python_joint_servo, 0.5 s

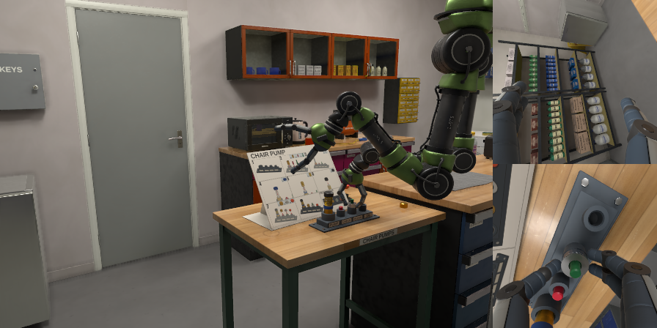R joints -30 -4 106 -17 -66 -153, 454 -37 76, -2 0 -100, -100 -8 2, 36, tips 0 -27 145, 12 25 146, -12 26 146. L joints 23 2 138 1 -110 0, 527 412 367, 87 36 -34, -31 -14 -94, 126, tips 0 75 145, 12 -74 147, -12 -74 147. Torso joints 814. Base. Camera -13 1423 537, 56 -81 -19, -82 -57 -2
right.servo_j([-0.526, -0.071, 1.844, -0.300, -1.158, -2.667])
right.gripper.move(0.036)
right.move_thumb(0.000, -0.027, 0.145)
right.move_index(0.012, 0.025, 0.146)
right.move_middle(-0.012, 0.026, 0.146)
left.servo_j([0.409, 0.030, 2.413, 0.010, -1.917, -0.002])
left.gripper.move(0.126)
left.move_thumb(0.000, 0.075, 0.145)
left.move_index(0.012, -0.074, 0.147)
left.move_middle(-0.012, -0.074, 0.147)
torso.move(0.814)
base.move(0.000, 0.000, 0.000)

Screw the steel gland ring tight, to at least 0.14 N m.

right.servo_j([-0.599, -0.015, 1.781, -0.596, -1.396, -2.119])
right.gripper.move(0.014)
right.move_thumb(0.000, -0.007, 0.139)
right.move_index(0.012, 0.012, 0.143)
right.move_middle(-0.012, 0.012, 0.143)
